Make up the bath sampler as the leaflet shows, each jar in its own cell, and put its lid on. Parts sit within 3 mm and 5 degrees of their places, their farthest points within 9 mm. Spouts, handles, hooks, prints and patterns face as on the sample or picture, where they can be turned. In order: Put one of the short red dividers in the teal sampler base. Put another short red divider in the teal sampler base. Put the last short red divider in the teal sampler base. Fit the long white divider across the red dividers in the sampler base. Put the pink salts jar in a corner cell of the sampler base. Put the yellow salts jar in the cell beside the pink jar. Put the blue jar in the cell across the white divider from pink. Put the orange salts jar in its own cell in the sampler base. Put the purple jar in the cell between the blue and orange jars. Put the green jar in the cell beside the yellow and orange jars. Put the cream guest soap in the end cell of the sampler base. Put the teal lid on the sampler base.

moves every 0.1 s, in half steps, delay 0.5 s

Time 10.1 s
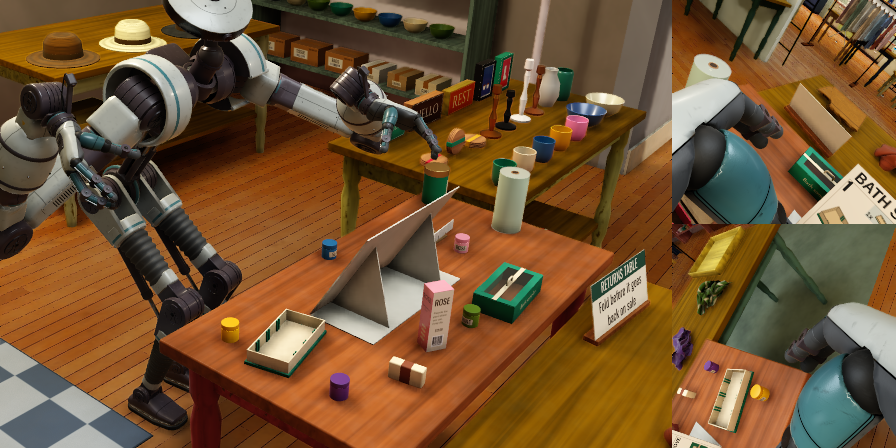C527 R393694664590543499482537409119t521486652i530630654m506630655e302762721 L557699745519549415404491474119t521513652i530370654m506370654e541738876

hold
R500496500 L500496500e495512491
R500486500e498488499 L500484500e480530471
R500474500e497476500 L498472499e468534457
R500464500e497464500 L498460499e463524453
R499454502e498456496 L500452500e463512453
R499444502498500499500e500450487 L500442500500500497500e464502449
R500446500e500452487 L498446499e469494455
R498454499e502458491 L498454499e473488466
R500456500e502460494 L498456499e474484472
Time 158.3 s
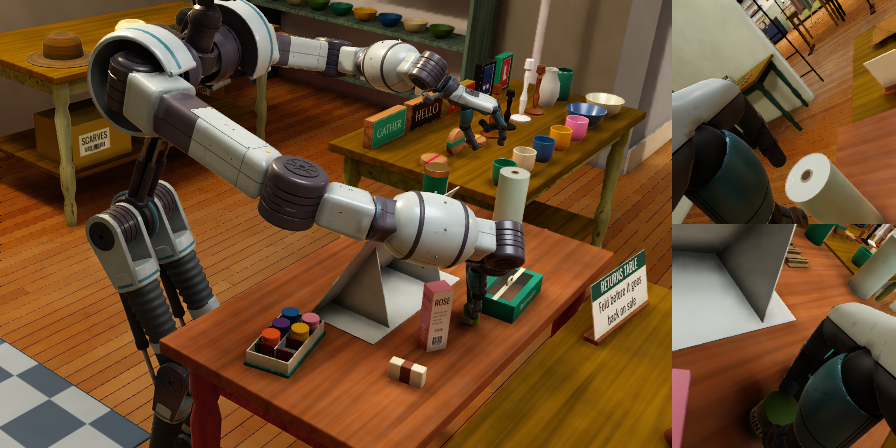C527 R592753647500600503506497600018t522531653i523583655m509555586e488672607 L613704778534594504408533522029t521476653i522408655m509446593e505680877

R488390489502524501500m500501498e464438463
R485388484500524500500e457438461
R475398474499526496500e442440453
R458418458500530492500e417448439
R443446442497528482500e391460428
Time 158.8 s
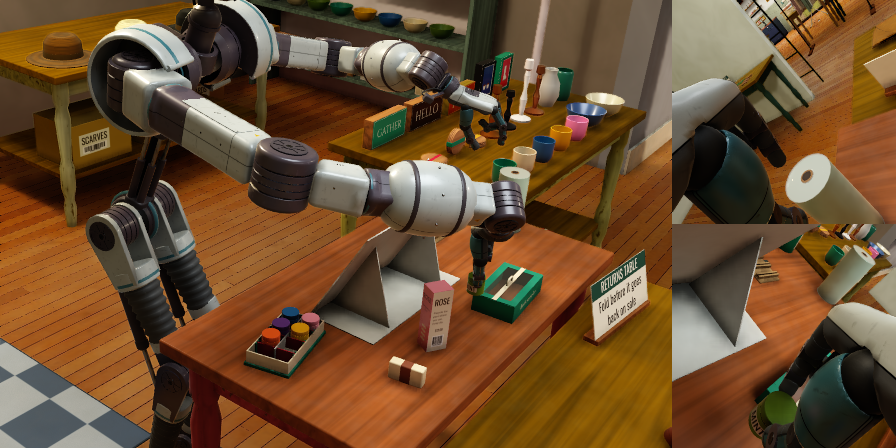C527 R591733647501600502516498599018t522531653i523583655m509555581e483658598 L613704778534594503408533522029t521476653i522408655m509446593e505680877

R431486431494522475500e376484427
R424518427491518469500e369506431
R424524429488518468500e363508439
R419522432492518473500e364504451
R414524436495518483500
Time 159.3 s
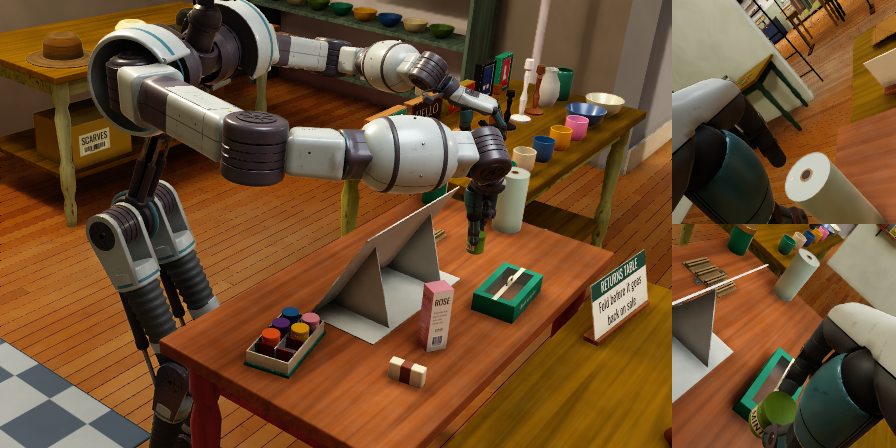C527 R585703641505600501542497591019t522531653i523583655m509556578e468642586 L613704778534594503408533522029t521476653i522408655m509446593e505680877

R411522439497520490500
R408526444501522498500
R403526450504522501500
R400524459505522503500e387508492
R397524468506522507500e393506499
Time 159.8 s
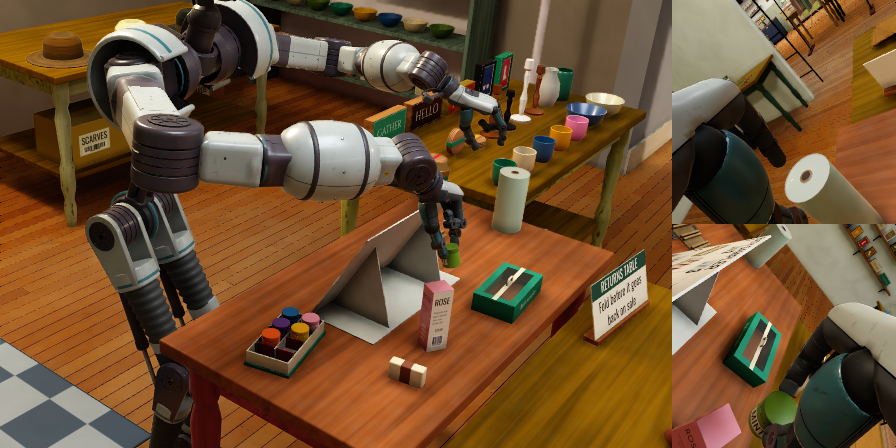C527 R566705622529595489557492582019t522531653i523583655m509556578e433641568 L613704778534594503408533522029t521476653i522408655m509446593e505680877

R396522479509522510500e394510503
R396524487513522517500e408510507
R400522495517522522500
R403518498520522523500
R399524499520522525500
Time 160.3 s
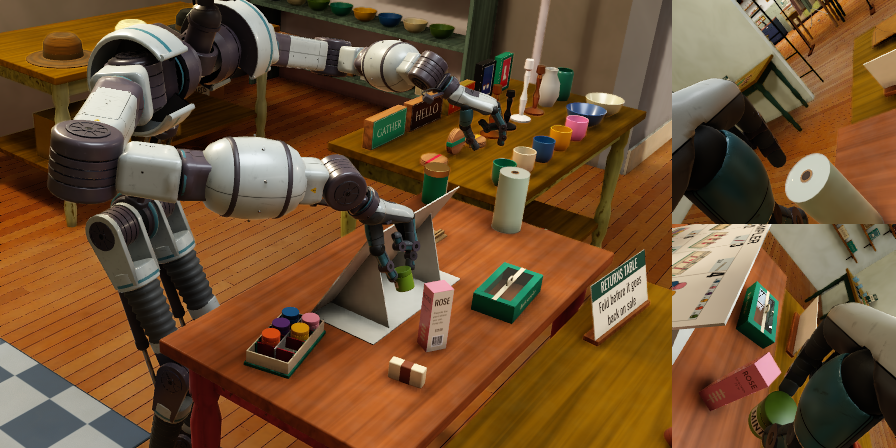C527 R541711607530594484572488568019t522531653i523583655m509556578e402644563 L613704778534594503408533522029t521476653i522408655m509446593e505679877

R406530499516518520500
R418544500512516513500
R437554500507512508500
R461556501504508505500
R479556500501504502500
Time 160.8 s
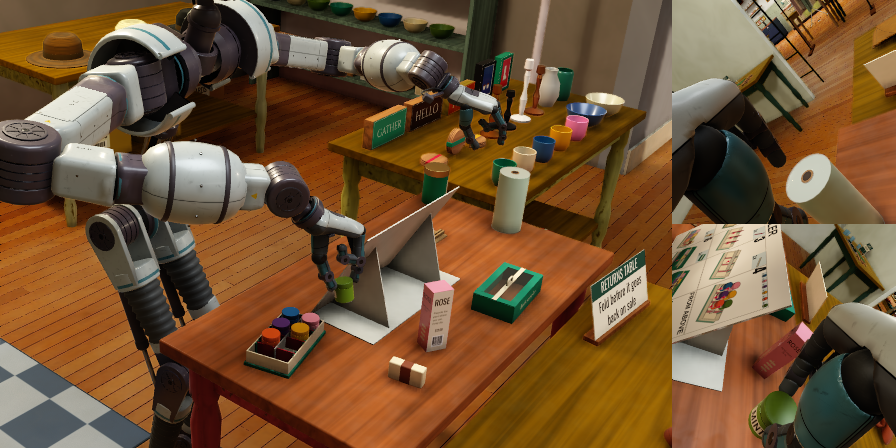C527 R515717605516598490585491552019t522531653i523583655m509556578e376647566 L613704778534594503408533522029t521476653i522408655m509446593e505679877

R490558501
R494554500
R498544499
R498528501t500511497
R501512502
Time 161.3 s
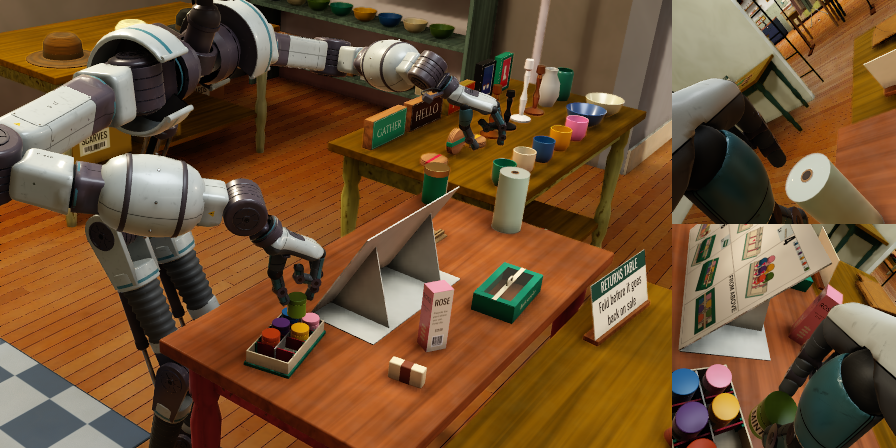C527 R492729605503600501593497538019t522531653i523583655m509556578e360650570 L613704778534594503408533522029t521476653i522408655m509446593e505680877

hold
R500500500500502500500
hold
hold
hold
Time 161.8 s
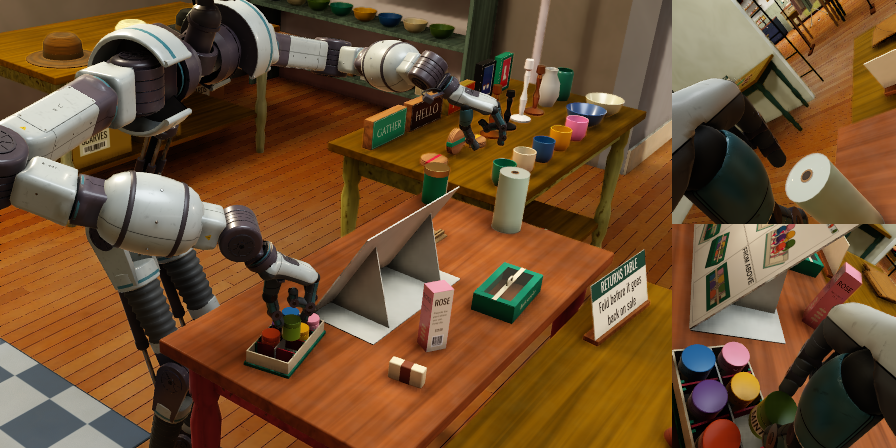C527 R491742605503600500593497537019t521531653i523583655m509556578e362651569 L613704778534594504408533522029t521476653i522408655m509446593e505680877

R500504500499502498500
R498510501501506498500
R498520501
R500526500
R500530500
R500528500
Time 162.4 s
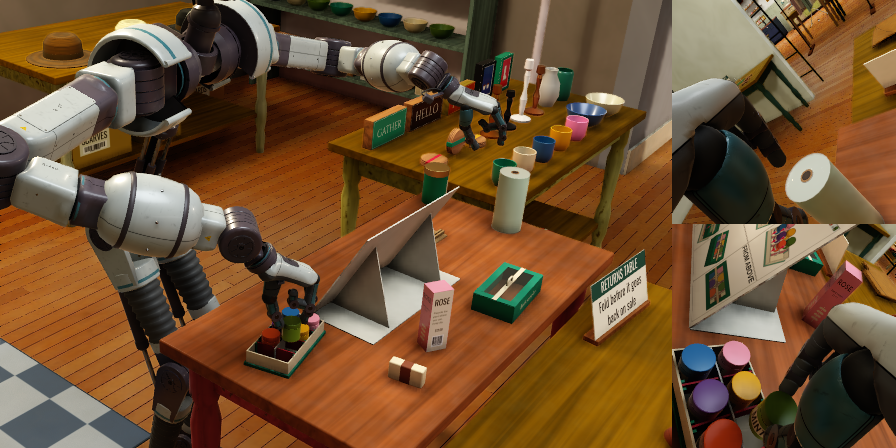C527 R491742605503600500593497536019t521531653i523583655m509556578e362651569 L613704778534594504408533522029t521476653i522408655m509446593e505680877

R500524500
R500518500
R500516500
R500516500
hold
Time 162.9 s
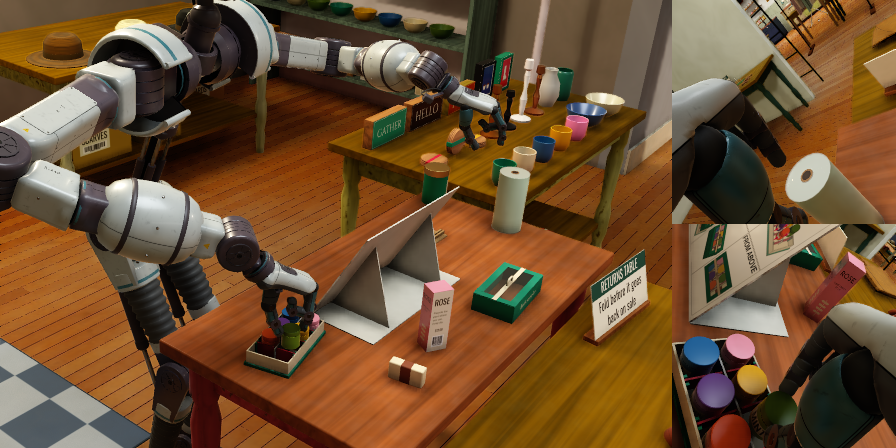C527 R490748605504600501594496534019t521531653i523583655m509556578e363652569 L613704778534594504408533522029t521476653i522408655m509446593e505680877

hold
hold
R500500500t501508499i501492498
Rt500503500i500497500
Rt500499500i500501500
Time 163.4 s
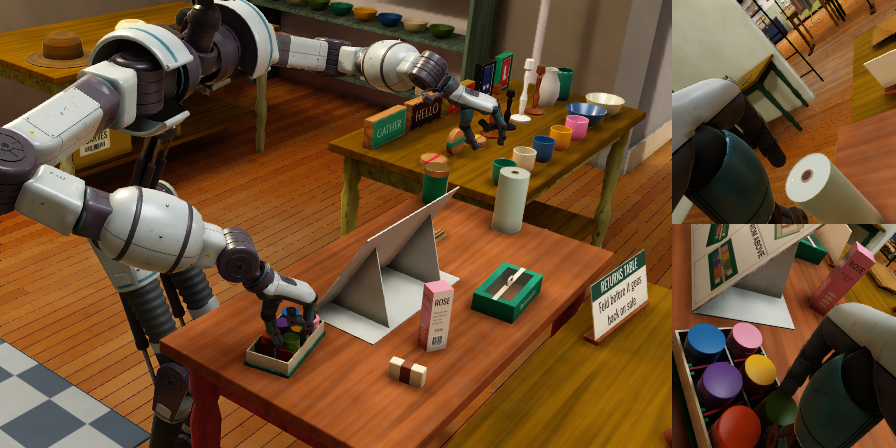C527 R490753605504600501594496534019t521531653i523583655m509556578e365653568 L613704778534594504408533522029t521476653i522408655m509446593e505680877

hold
Rt500499500
Rt500499500i500501500
Rt500497500i500502500
Rt500497500i500502500
Rt500497500
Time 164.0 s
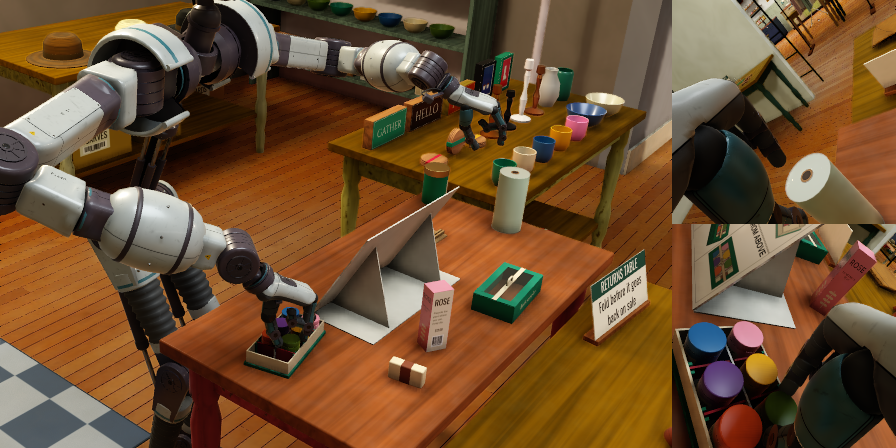C527 R490754605504600501594496534020t521530653i522585655m509556578e365653568 L613704778534594504408533522029t521476653i522408655m509446593e505680877

Ri500501500m500500502
R500498500
R500486500
R502472499500502500500t500498500i499502500m500499501
R510458497502510501500t500495500i499505500m500499506
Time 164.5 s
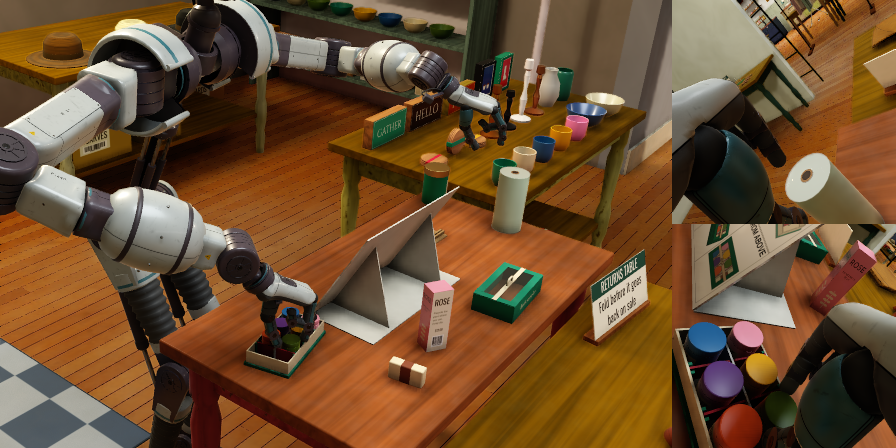C527 R490754605504600501594496534024t521527653i522587655m509556578e365653568 L613704778534594504408533522029t521476653i522408655m509446593e505680877

R523450493507518502500t501492501i499509500m500500507
R547456488509528502500t501490501i500511500m500500508
R568468484508534498500t501489500i500511500m500500507
R578480481502534493500t500489500i500511500e554490484
R582486480496534487500t500488500i500511500e561490486
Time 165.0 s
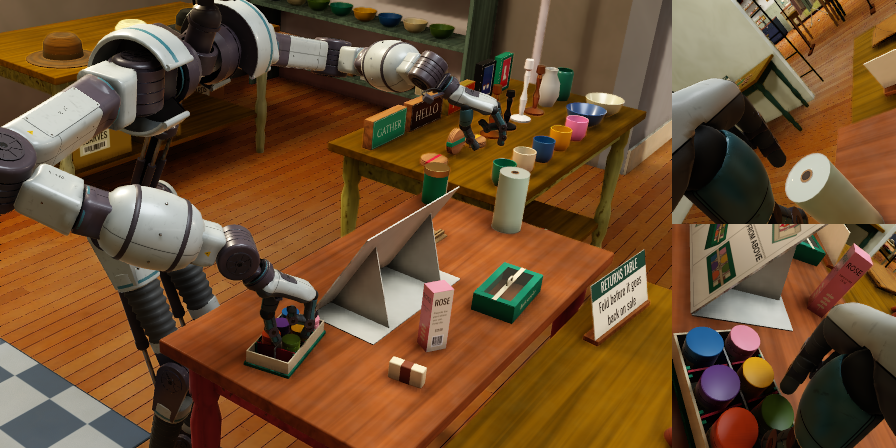C527 R491751605504600501594496533026t521526653i522588655m509556580e364652569 L613704778534594504408533522029t521476653i522408655m509446593e505680877

R590488479493536483500t500492500m500500501e567500486
R590496481493534485500e576510488
R586500480504532493500e576508490
R583502477518528499500e575502492
R579504476526526503500
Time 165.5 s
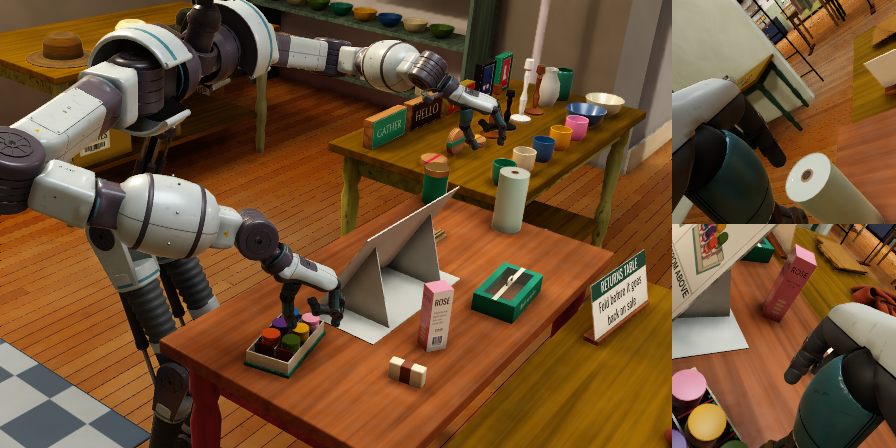C527 R502741602505600506599494511044t522514653i522602655m509555591e371651567 L613704778534594504408533522029t521476653i522408655m509446593e505680877

R573506478526522505500
R569510479526522505500
R567516480526522503500
R561526482519520501500e559510503
R550534485510516499500e549512504
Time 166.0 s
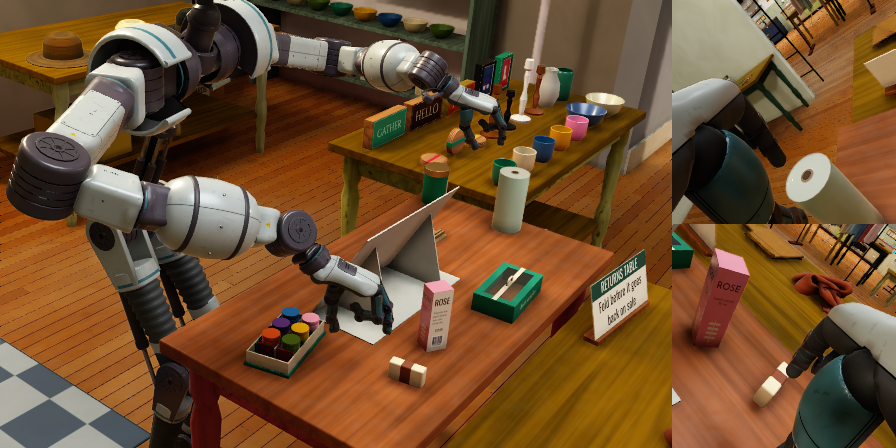C527 R525739597515599504597486481058t521504653i522611655m509555592e391652564 L613704778534594504408533522029t521476653i522408655m509446593e505680877

R531536491503510497500e533518505
R511532497501506498500e516516504
R500520500
hold
hold
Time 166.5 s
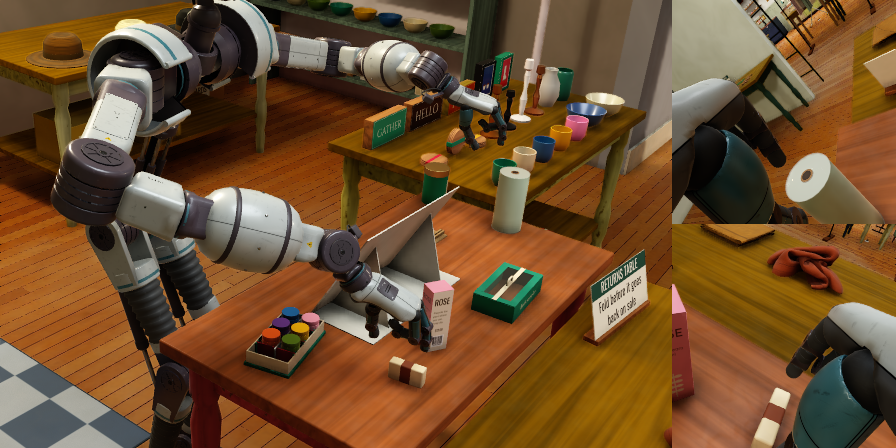C527 R546743591515595526590498457058t521504653i522611655m509555592e409653564 L613704778534594504408533522029t521476653i522408655m509446593e505680877

hold
R500508500t500501500
R498514499t500504500i500497500
R498520499
R500520500t500500499i500501500
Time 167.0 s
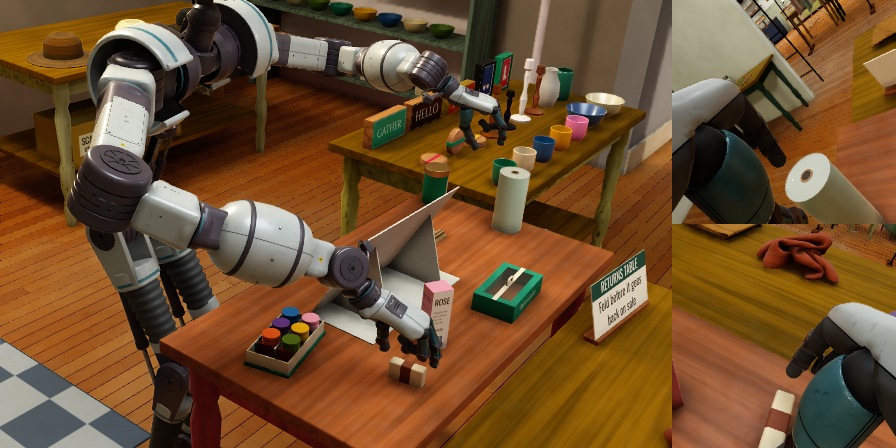C527 R550750590517595528588498453058t521504653i522611655m509555592e413656565 L613704778534594504408533522029t521476653i522408655m509446593e505679877

R501520502t500504500i500497500m500500499
R500516500t500501500i500500499m500500501
Rt500502501i500501500
R500504500t500499500i499500500m500500501
Rt500501500i500497500
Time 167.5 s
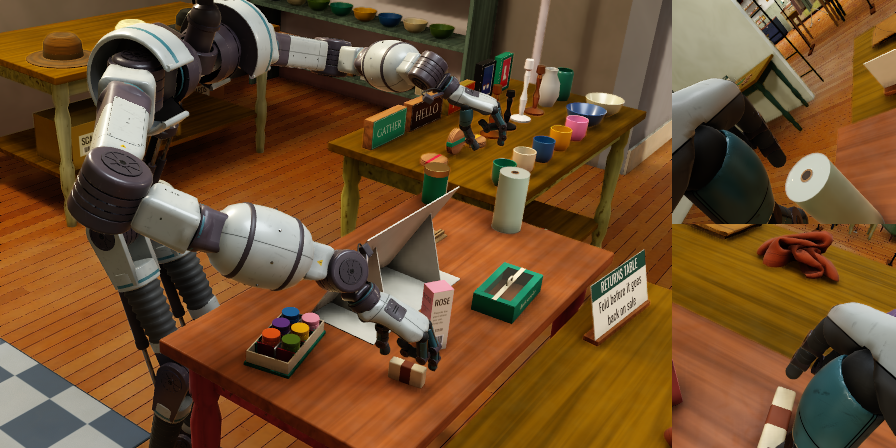C527 R550751590517595527588498453056t521506653i522610655m509555592e414657565 L613704778534594504408533522029t521476653i522408655m509446593e505679877

Rt500503500
Rt500504500i500496500
Rt500504500i500495500
Rt500503500i500495500
Rt500501500i500498500
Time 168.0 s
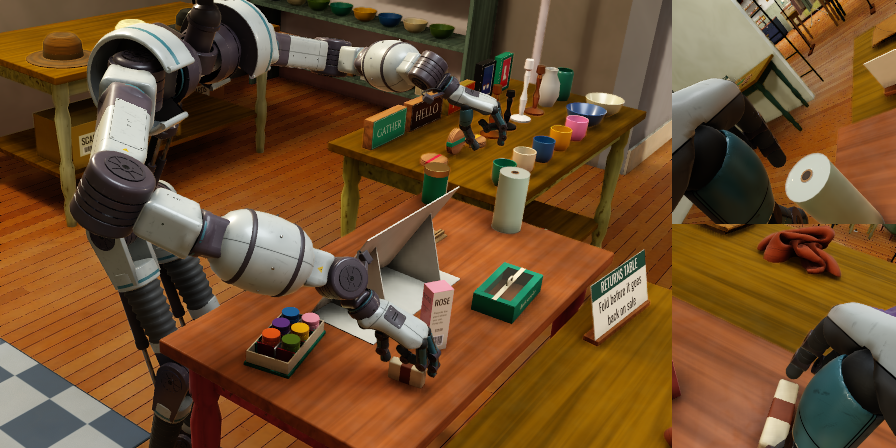C527 R550755590517595527588498453053t522509654i521610655m509555593e414659565 L613704778534594504408533522029t521476653i522408655m509446593e505679877

Rt500505500i501495500m500500498
Rt500509500i501492500m500499496
R500498500i501491500
R500486500t500510500i500490500m500500496
R500472500m500500496
R496452499500498500500t501510499m500500496
R490438501m500500496
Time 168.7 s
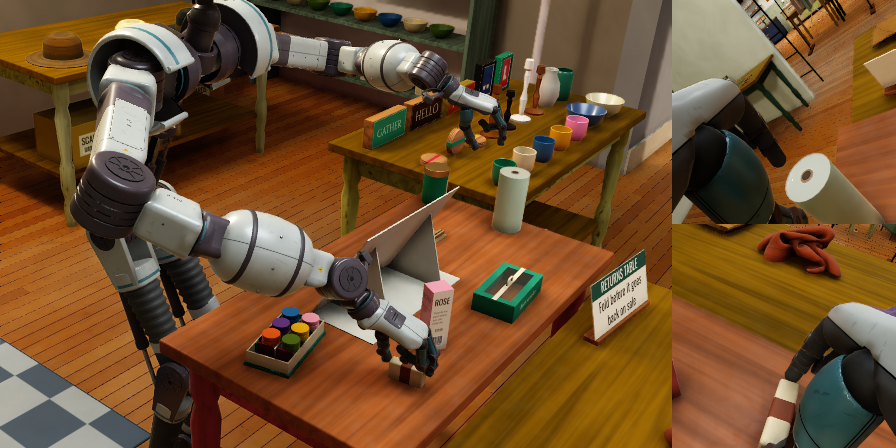C527 R550755590517595527588498453048t522511653i521604655m509555593e415659565 L613704778534594504408533522029t521476653i522408655m509446593e505679877

R471424502498498499500e458466494
R450424507494498500500m500500496e438468494
R426436510485498498500e415482496
R410454514475500495500i502490500m500500496e408490500
R405476516471502494500
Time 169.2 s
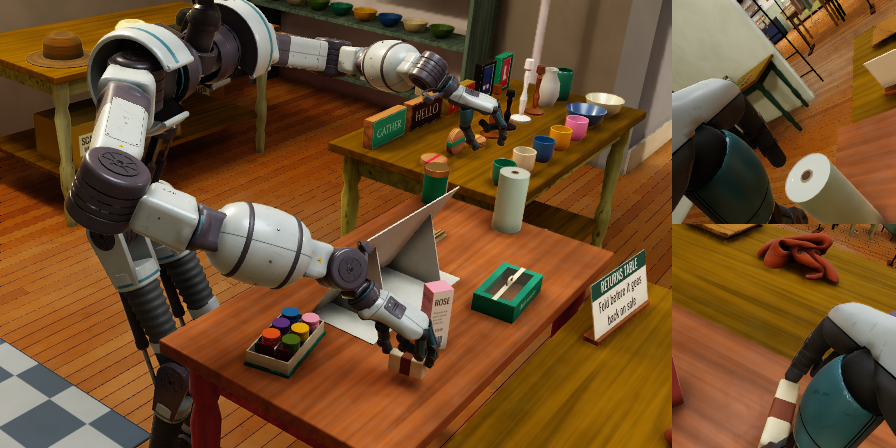C527 R549748590517595527588498453046t521513653i521603655m509554586e413657565 L613704778534594504408533522029t521476653i522408655m509446593e505679877

R407486516469500495500t500509500m500501498
R404494514474498497500
R402498513485498500500
R400502509507496504500
R404506506526494509500
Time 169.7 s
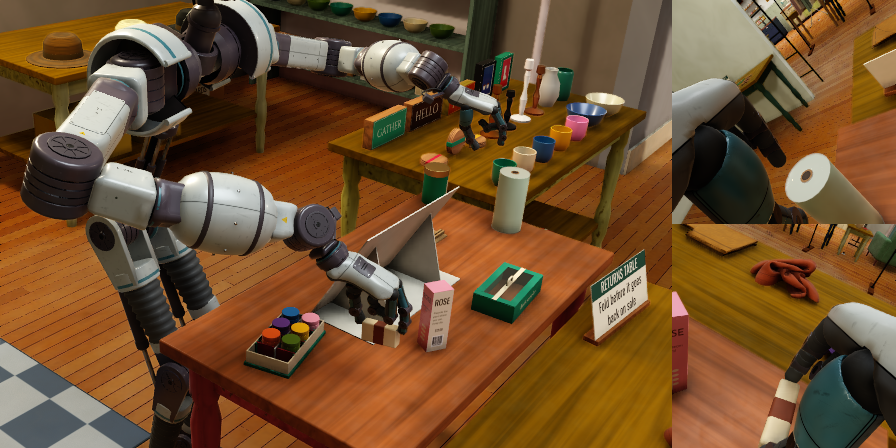C527 R532732592520597514588489454046t522513653i521603655m509554580e394651564 L613704778534594503408533522029t521476653i522408655m509446593e505679877

R409508502534494509500
R415512501533494507500
R427516501526494505500
R440520501520496502500e441498526
R451528502511498503500e458502521
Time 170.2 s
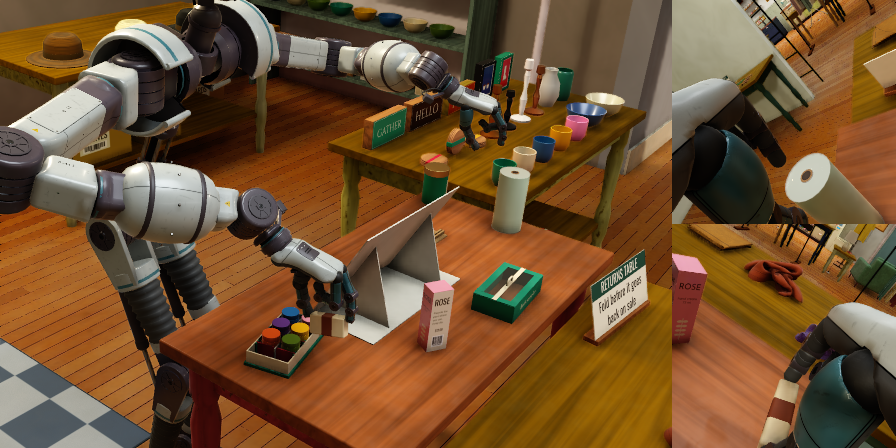C527 R506731595520598505589484457047t521512653i522603655m509555579e369652567 L613704778534594503408533522029t521476653i522408655m509446593e505680877

R459534502e469502516
R475536501
R490530501
R498518501
hold
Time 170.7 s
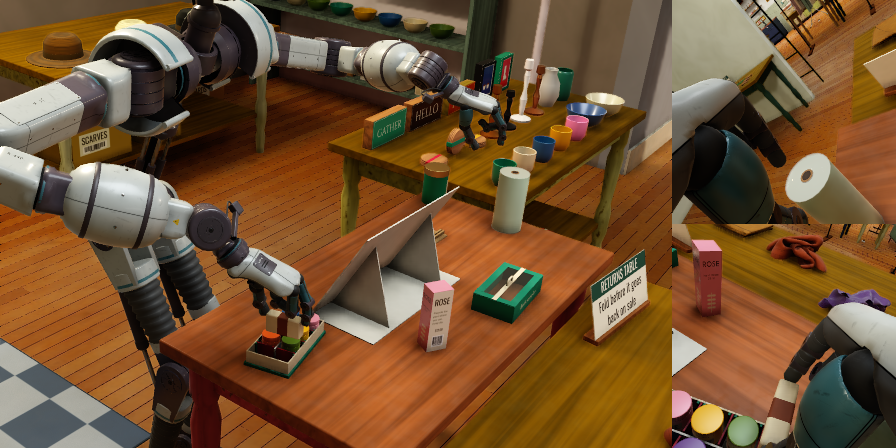C527 R487735597516595526591496459047t521512653i522603655m509555579e346650576 L613704778534594503408533522029t521476653i522408655m509446593e505680877

hold
hold
R499506496499502498500
R496512495499504498500
R497522497t501510499i500491499m500501500
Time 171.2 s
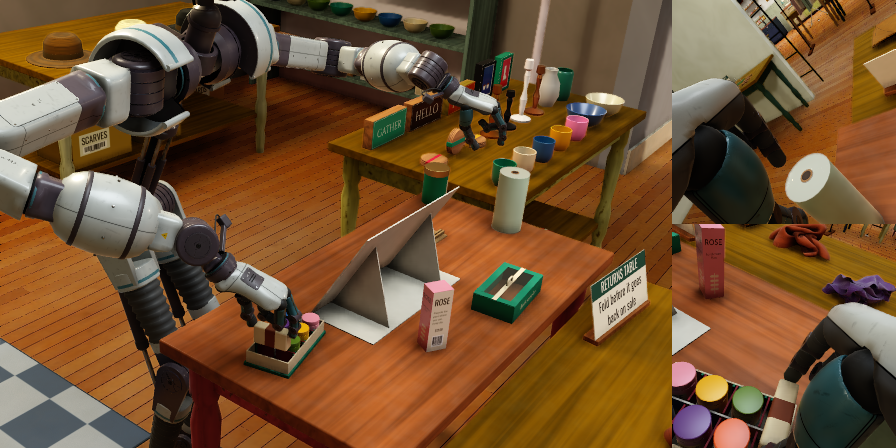C527 R481742597515595528591498460047t521512653i522603655m509555579e343650578 L613704778534594504408533522029t521476653i522408655m509446593e505680877

R500528500
R500530500
R500528500
R500524500
R500520500
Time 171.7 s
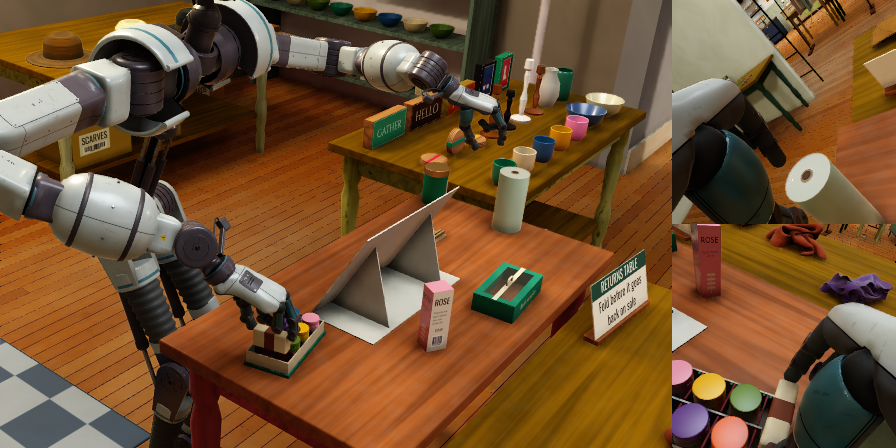C527 R480744597516595528591497458047t521512653i522603655m509555579e343650578 L613704778534594504408533522029t521476653i522408655m509446593e505680877

R498516501
R500514500
R500508500
hold
hold
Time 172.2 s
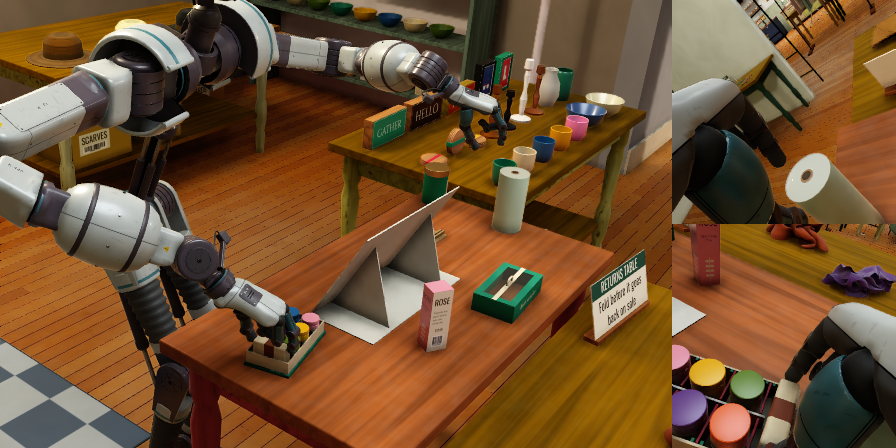C527 R480752597516595528591497458047t522512653i521603654m509556579e346651576 L613704778534594504408533522029t521476653i522408655m509446593e505680877

Rt500505500i500495500
Rt500499500i500499500
Ri500501500
Rt500499500
Rt500499500i500501500
Rt500499500i500501500
Rt500495500i500505500m500500501
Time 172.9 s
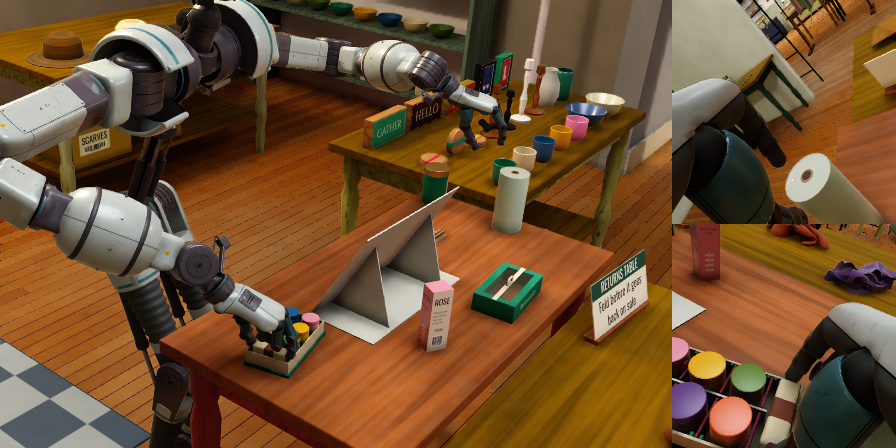C527 R480754597516595528591497458048t522511653i521604654m509556579e347651575 L613704778534594504408533522029t521476653i522408655m509446593e505680877

Rm500499506
Rm500498509
Rm500498509
R500492500t499500500m500500507 L500500494498500501500t500496500i500504500
R500480500m500500505 L502502480497500503500t500493500i501507500
R500464500496496499500 L502506460493502506500t500490500i501510500
R499448498491486498500m500500502 L503510434490504507500t500489500i501510500
R498440494489478497500 L506512415489504505500t500499500i500501500
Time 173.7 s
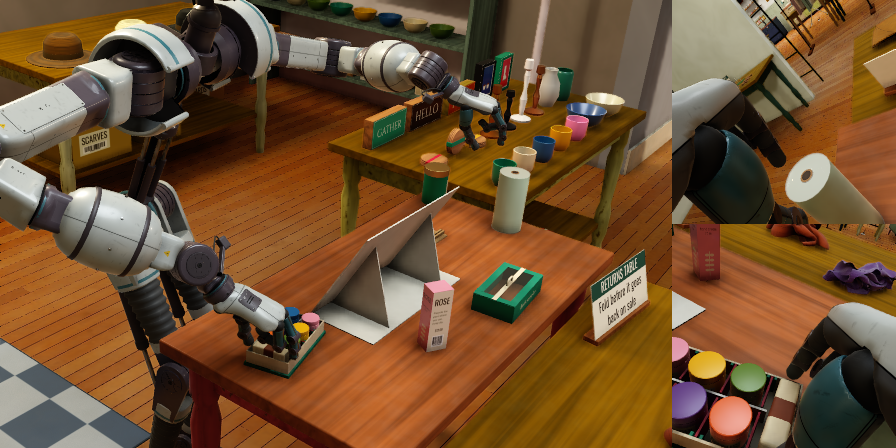C527 R480754597516595528591497458056t522506653i521610654m509554586e347651575 L613704778534594504408533522029t521476653i522408655m509446593e505680877

R494442487486472496500e467490516 L506514402488504502500t501496499i501505499m500500498
R492448480484468494500e472496517 L504516394491504497500t500499500i500503500m499500500
R488454472481468493500e474490516 L503516393495504491500t500496500
R484466467481468491500e475490516 L503518391499504490500t500497500i500503500m500500501
R482472462481468491500 L503514391499504490500t500496499i500503499m500500499
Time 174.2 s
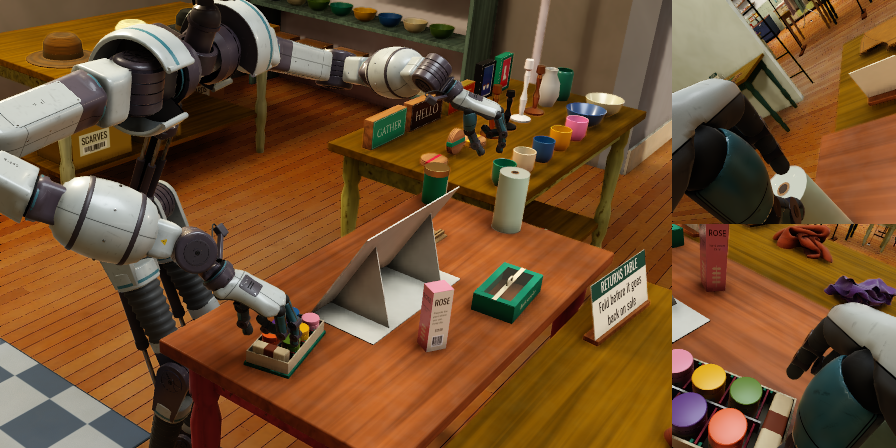C527 R480745596515596524593495464056t521506653i521610654m509554592e344650577 L614705767530595497407530521012t521465653i523419655m509446593e510687871

R480478456481468491500 L503514393496506495500t500499500i500501500m501500500e533540417
R477488453481468491500 L503516393496506499500t500499500i500501500e533534415
R476492447483470493500 L505514398491504505500t500496499i501504499m500500498e531530415
R472496442488470493500 L505514405488504514500t499500500i500500501m499500500
R471498438491468490500 L508512416484506522500t500498500i500501500
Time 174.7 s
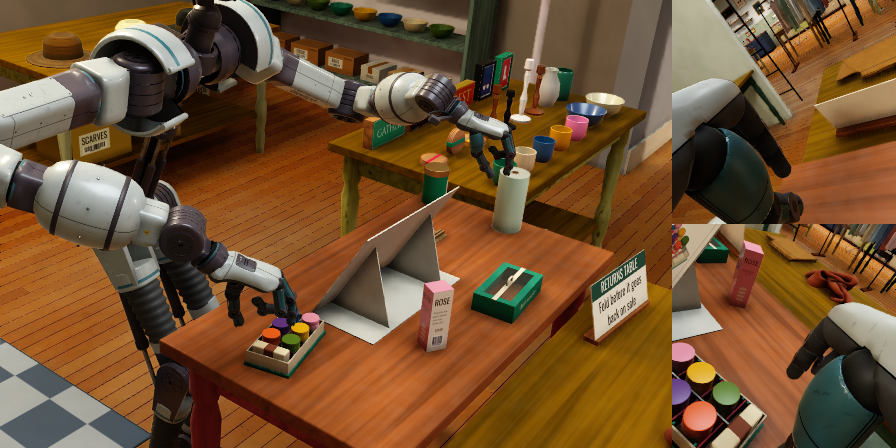C527 R477733589515598512599485494056t521506653i521610654m509554593e336647581 L615709738534593491409535523007t522462653i523423655m508446593e521705850

R472498433494466487500 L509510426481508527500t500502501i500498501
R470500434498466486500 L508514437478508530500i500499500m500500501
R471498438498468486500e504534499 L508516443478508530500
R476498449497474489500e509524495 L509522445480510529500
R485500463498482492500 L509528445480510529500
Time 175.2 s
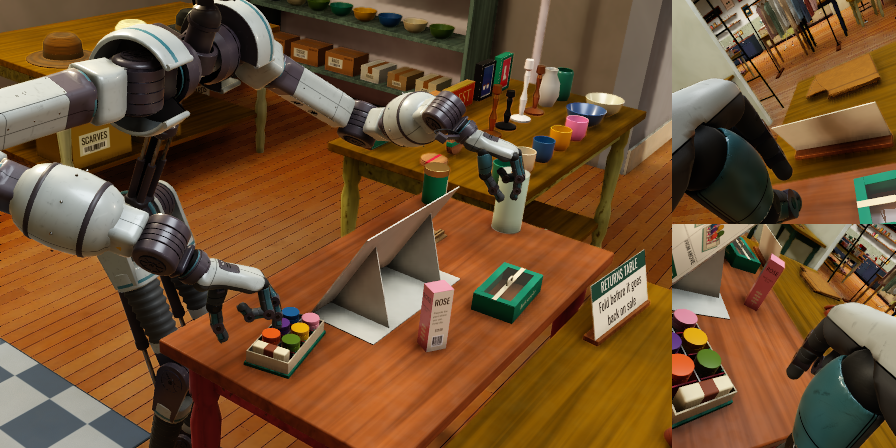C527 R470730575521598503595479525056t521506653i521610654m509554593e331648585 L616713711528594482408532525004t521459653i524425655m508446592e529714827

R491500478499490496500 L509532447479510527500
L508544450484510522500
L505548455486508515500
L504552463490504509500
L502560472493502506500
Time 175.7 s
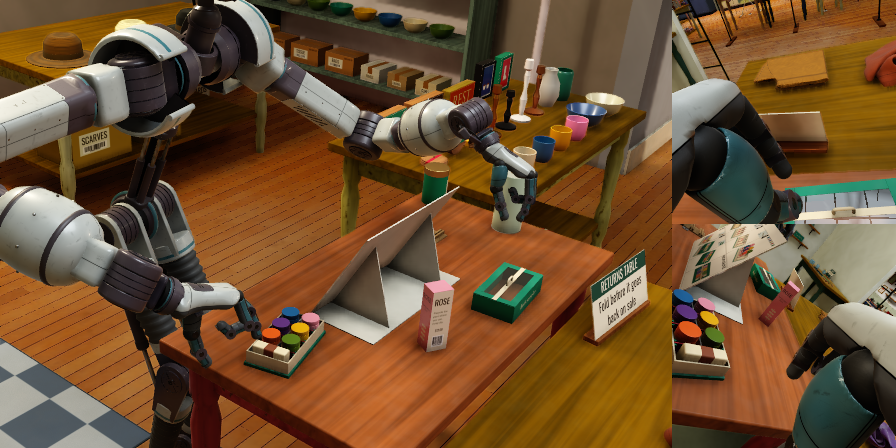C527 R463729559531595507581469550056t521506653i521610654m509554593e330656586 L617718693499593464405511529005t522460653i524424655m508446593e534717811

R500500500 L501562481
L501562489498500501500e486516496
L501548496
L500530500
L498518501500500500500
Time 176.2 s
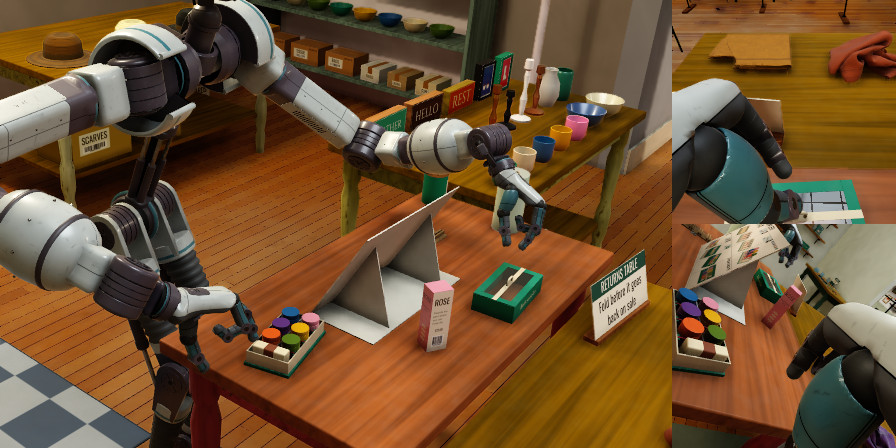C527 R463729558532594508579469552056t521506653i521610654m509554593e331656585 L618730680481586453406499535005t522460653i524424655m508446593e533721800

hold
hold
hold
L500508500
L500516500
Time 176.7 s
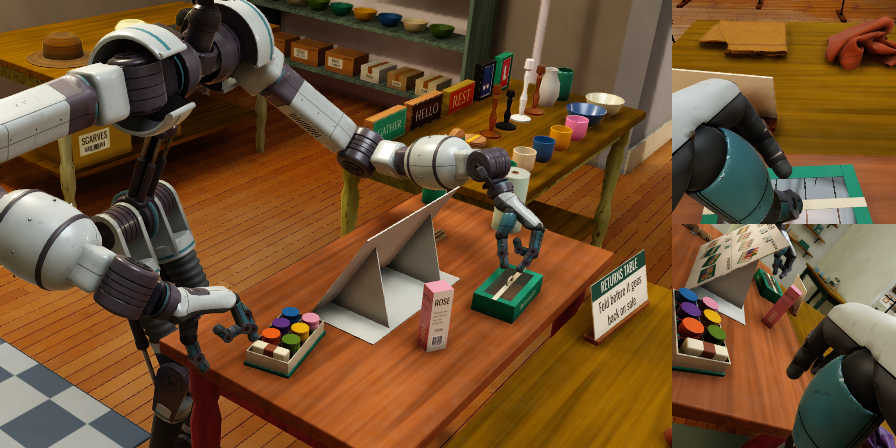C527 R463729558532594508579469552056t521506653i521610654m509554593e331656585 L618742678480586452407498535005t522460653i524424655m508446593e530725798

L500520500
L502516499
L502516499
L500518500
L498518501
L500516500
